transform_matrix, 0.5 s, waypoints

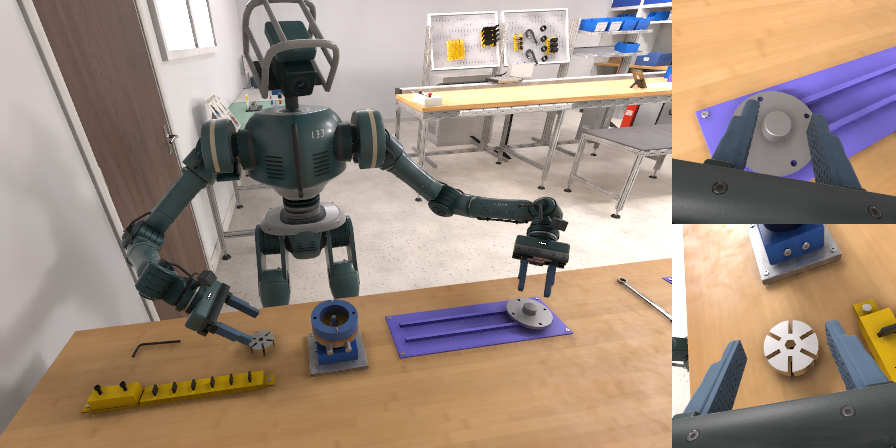R 478 -140 65, 10 78 -62, 99 -12 0, 68. L 489 512 77, 68 -47 -56, -58 -82 -1, 42. Base. Camera 1036 -2 604, -87 10 -48, 13 99 -4
right matrix: 0.075 0.992 0.098 0.478 0.616 -0.123 0.778 -0.140 0.784 0.002 -0.621 0.065; gripper: 0.068
left matrix: 0.455 -0.578 0.678 0.489 -0.330 -0.816 -0.474 0.512 0.827 -0.008 -0.562 0.077; gripper: 0.042
base: 0.000 0.000 0.000

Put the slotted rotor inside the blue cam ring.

right matrix: 0.075 0.992 0.098 0.483 0.616 -0.123 0.778 -0.122 0.784 0.002 -0.621 0.032
left matrix: 0.456 -0.579 0.676 0.489 -0.331 -0.816 -0.475 0.512 0.826 -0.007 -0.563 0.077
